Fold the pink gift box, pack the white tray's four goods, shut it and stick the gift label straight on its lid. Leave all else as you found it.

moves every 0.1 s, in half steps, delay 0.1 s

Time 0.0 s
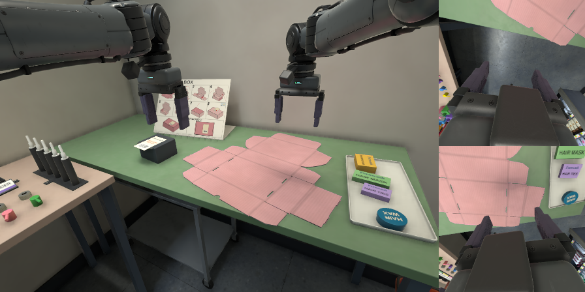C526 R552560398500600500588500452094e556490309 L465547377500600500587500452094e434497292

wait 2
Re508496505
hold
Re515494510
Re519490515
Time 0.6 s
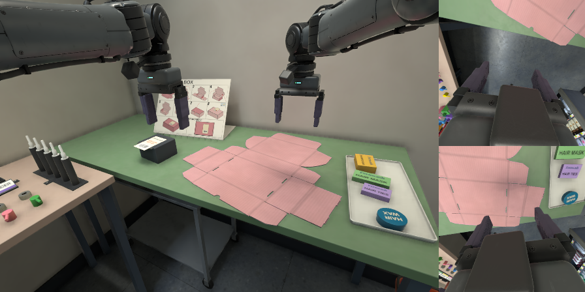C526 R552560398500600500588500452094e557489310 L465547377500600500587500452094e434496292

hold
Re509494508
hold
hold
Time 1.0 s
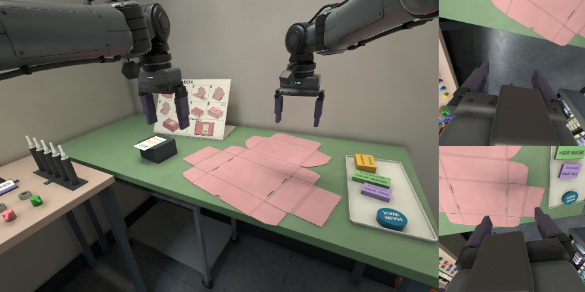C526 R552560398500600500588500452094e560488312 L465547377500600500587500452094e434497292

hold
hold
B502502500
B509509500
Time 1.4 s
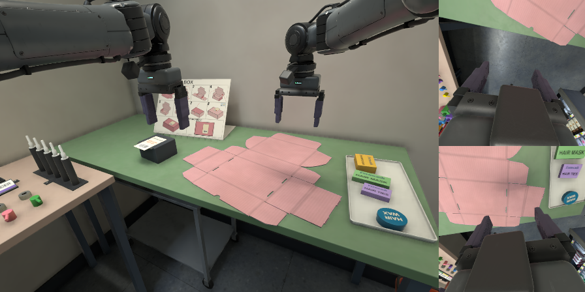C526 R552560398500600500588500452094e560488312 L465547377500600500587500452094e434497292

B518518500
B526526500
B533532500
B539538500
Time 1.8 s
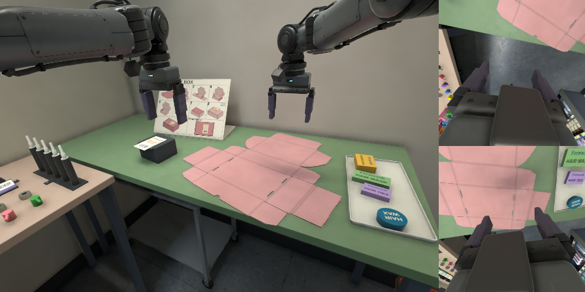C526 R548560410500600500588500452094e558488322 L462547389500600500587500452094e432497302

B543542500
B544544500
B544543500
B543542500
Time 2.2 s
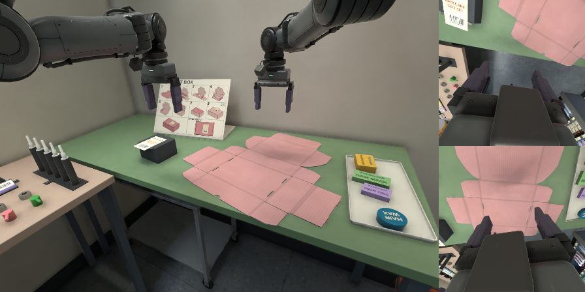C526 R541560436500600500588500452094e551488347 L455547415500600500587500452094e425497327

B539539500
B534534501
B528527501
B520520500
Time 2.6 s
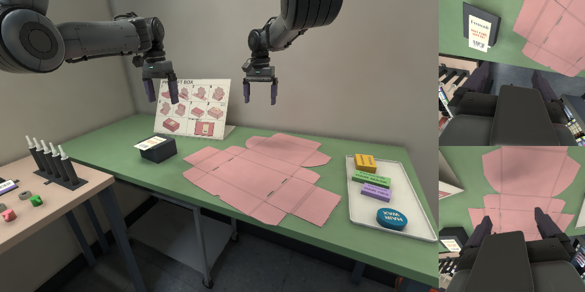C526 R534560459500600500588500452094e544488371 L448547438500600500588500452094e418497351

B512512499
hold
hold
hold
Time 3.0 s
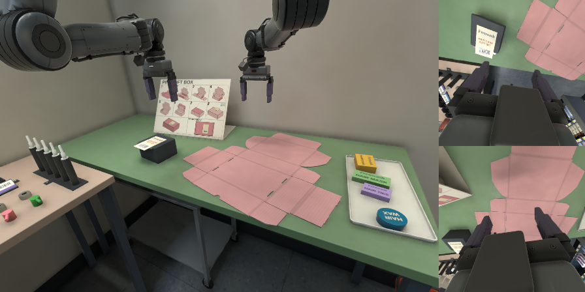C526 R533560465500600500588500452094e542488379 L447547444500600500587500452094e416497359

hold
hold
hold
hold
R500506500e500506500 L500506500e500506500
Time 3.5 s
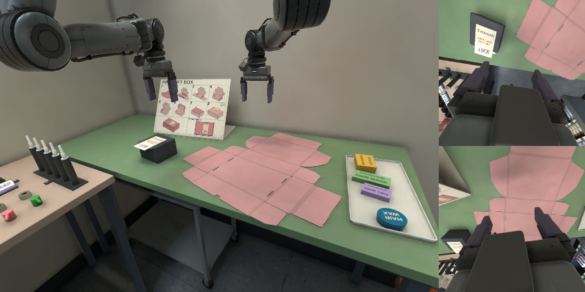C526 R533560464500600500588500452094e542488379 L447547444500600500587500452094e416497359

R500520500e500520500 L500520500e500520500
R500536500e500534500 L500536500e500534500
R500548500e502540501 L500548500e500540500
R500550500e502540501 L500550500e501540498
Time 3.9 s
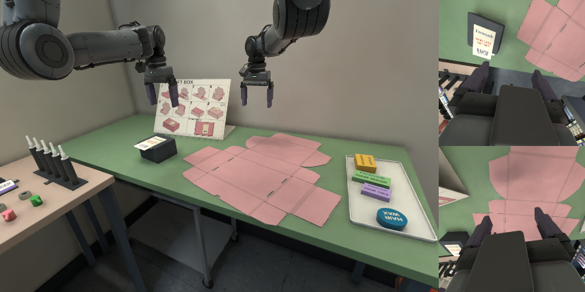C526 R533566465500600500588500452094e542492379 L447553444500600500587500452094e416501359

R500544500e502540501 L500542500e501540498
R500538500e500542500 L500536500e500540500
R500528500e498544496 L500528500e499540502
R498514499e498528496 L500514500e499526502
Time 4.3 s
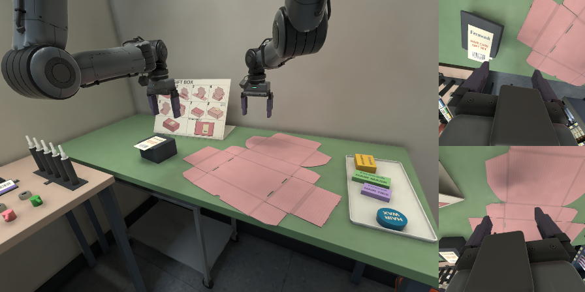C526 R533576465500600500587500452094e542501379 L447563444500600500587500452094e416510359

hold
R501498503
hold
hold
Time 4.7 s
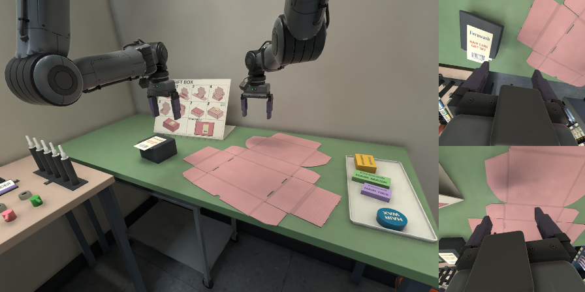C526 R533576465500600500588500452094e542504379 L447564444500600500587500452094e416513359

R502512456505504496461 L515488481511496498461
R503522414510506492500 L528476463525494495500
R498528399509504494500 L527478453523494494500
R499518423508504495500 L526480467520494494500
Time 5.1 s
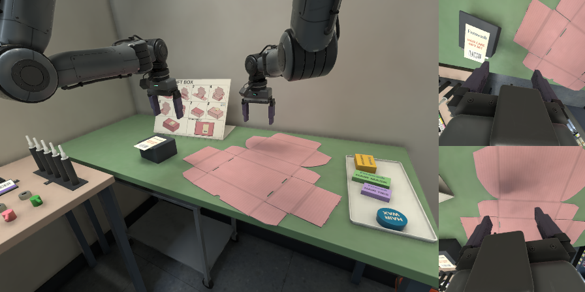C526 R533579452504600504586499449094e543511367 L450560438502599511589503454094e407509355

R505512441507504497500 L528480478520496494500e369460552
R500512448504504498500 L524486477515498495500e384462580
R498510458503502499500 L520494477509500494500e409466594
R501506472503502499500 L522496484508500495500e428470608
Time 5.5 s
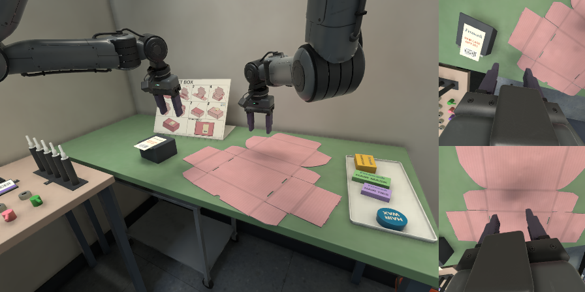C526 R533582439506599509585499447055e546517350 L455557433505597524590505458055e380501367

R501506472 L525494483508500495500e442468631
R501506472501502498500 L516496482507500497500e456460646
R501506472503502499500 L521496478505500496500e483464648
R501508469503502499500 L515498481507500497500e503462647
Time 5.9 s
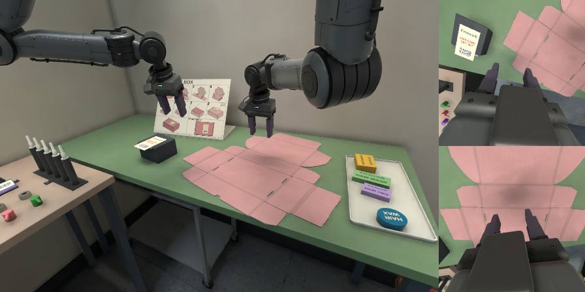C526 R533583433507599511584500446055e548518343 L459556429508595529591505458055e366492397

R501508465 L506504483507498500500e518466628
R500508460503502499500 L509512479504500500500e536482599
R501510453503504499500 L516520475504504500500e549500579
R503510452503504499500 L520522472504506500500e555512562
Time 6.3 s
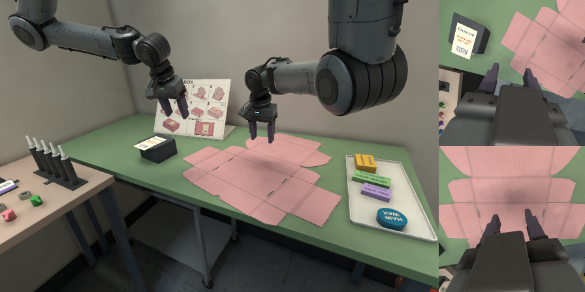C526 R533585425508599513583500444055e551518335 L462557424508594534591507458055e371485427

R502510449 L520524480503506499500e551516542
R501516425502504501500 L520548484493512503500e530520512
R501518403503506502500 L516572489483518504500e507528471
R500520393502508504500 L510578495478520505500e491540437
